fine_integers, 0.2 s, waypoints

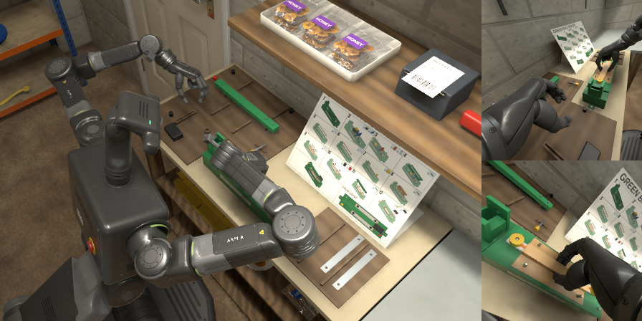R 443 -15 875, 0 3 -100, 98 20 0, 19, tips 15 29 124, 24 63 125, 7 63 125, -10 43 56, -22 42 51. L 418 310 948, -12 -51 -85, -85 49 -18, 35, tips 15 -22 124, 23 -72 125, 6 -72 125, -10 -40 66, -22 -39 59. Base. Camera -15 -746 2000, 32 55 -77, 86 -51 0
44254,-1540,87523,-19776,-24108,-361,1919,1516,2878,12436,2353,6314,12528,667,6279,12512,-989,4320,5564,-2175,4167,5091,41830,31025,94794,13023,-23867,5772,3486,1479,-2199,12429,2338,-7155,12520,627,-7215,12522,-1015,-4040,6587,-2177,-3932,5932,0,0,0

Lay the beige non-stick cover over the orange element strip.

44218,-1600,87126,-19633,-24039,-444,422,1578,4094,12070,2277,5792,12380,639,5767,12325,-1004,4264,5583,-2098,4086,5145,41817,31033,94792,13026,-23868,5767,3489,1462,-2231,12428,2335,-7111,12518,625,-7171,12518,-1016,-4038,6594,-2152,-3935,5941,18,5,-2
